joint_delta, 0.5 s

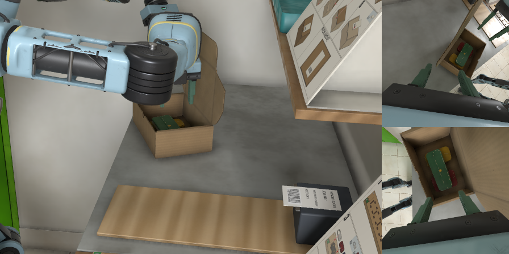R joints 102 28 -85 95 82 -78 -16, 520 -71 145, 9 21 -97, 99 -14 6, 64. L joints 94 45 -68 83 103 -70 -36, 595 196 203, 15 -60 -78, -93 -35 9, 64. Torso joints 454. Base. Camera 78 -1292 694, 33 84 -43, 94 -35 4

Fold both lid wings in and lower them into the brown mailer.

R465650605478633559399500 L502500501500500499500500 T499 B500500500
